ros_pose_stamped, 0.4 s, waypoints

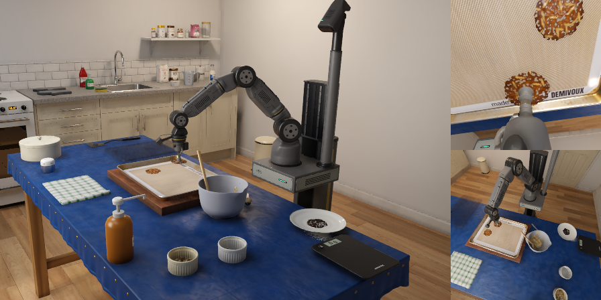R 546 -191 937, 0 0 -100, 0 -100 0, 0. Base. Camera 1516 1404 1538, -59 -76 -28, -79 61 2
pose: {position: {x: 0.5465, y: -0.1908, z: 0.9368}, orientation: {x: -1.000, y: -0.001, z: -0.001, w: 0.001}}
gripper: {position: 0.0000}
base: {forward: 0.0000, left: 0.0000, turn_left: 0.000}

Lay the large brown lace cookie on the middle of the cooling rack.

pose: {position: {x: 0.4931, y: -0.3450, z: 0.9490}, orientation: {x: -1.000, y: -0.001, z: 0.000, w: 0.001}}
